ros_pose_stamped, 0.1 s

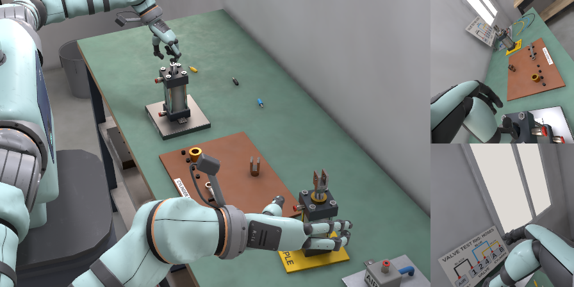R 410 -417 491, 72 57 -39, 63 -77 4, 81, tips 13 -10 103, 18 89 104, 3 90 105. L 368 496 214, 0 0 -100, -67 74 0, 12, tips 15 -22 90, 14 -57 91, 6 -37 62. Base. Camera 161 -938 1066, 18 76 -62, 97 -25 -3
right_pose: {position: {x: 0.4103, y: -0.4174, z: 0.4912}, orientation: {x: -0.781, y: -0.290, z: -0.526, w: 0.169}}
right_gripper: {position: 0.0806}
right_thumb: {thumb_x: 0.0126, thumb_y: -0.0103, thumb_z: 0.1033}
right_index: {index_x: 0.0178, index_y: 0.0890, index_z: 0.1043}
right_middle: {middle_x: 0.0034, middle_y: 0.0896, middle_z: 0.1053}
left_pose: {position: {x: 0.3684, y: 0.4962, z: 0.2144}, orientation: {x: 0.359, y: -0.933, z: 0.002, w: 0.002}}
left_gripper: {position: 0.0120}
left_thumb: {thumb_x: 0.0146, thumb_y: -0.0221, thumb_z: 0.0904}
left_index: {index_x: 0.0143, index_y: -0.0568, index_z: 0.0915}
left_middle: {middle_x: 0.0056, middle_y: -0.0366, middle_z: 0.0620}
base: {forward: 0.0000, left: 0.0000, turn_left: 0.000}

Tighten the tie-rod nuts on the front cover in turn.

right_pose: {position: {x: 0.4103, y: -0.4176, z: 0.4912}, orientation: {x: -0.781, y: -0.290, z: -0.527, w: 0.169}}
left_pose: {position: {x: 0.3673, y: 0.4983, z: 0.2150}, orientation: {x: 0.427, y: -0.904, z: 0.002, w: 0.002}}
left_gripper: {position: 0.0126}
left_thumb: {thumb_x: 0.0151, thumb_y: -0.0216, thumb_z: 0.0904}
left_index: {index_x: 0.0143, index_y: -0.0574, index_z: 0.0916}
left_middle: {middle_x: 0.0056, middle_y: -0.0367, middle_z: 0.0619}
